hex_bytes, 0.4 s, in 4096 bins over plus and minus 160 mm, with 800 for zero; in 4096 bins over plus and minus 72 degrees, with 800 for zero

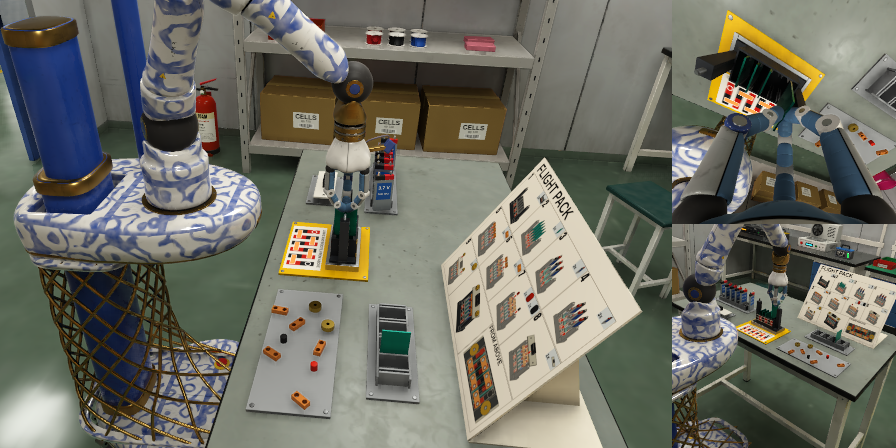R 41 520 912, 1 100 1, -8 1 -100, 0, tips 0 -8 147, 5 5 145, -5 5 146. Base. Camera 658, 2 53 85, 100 -4 0

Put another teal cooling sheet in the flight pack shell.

8017FC855800800800F0B800800800800800800800800800800800800
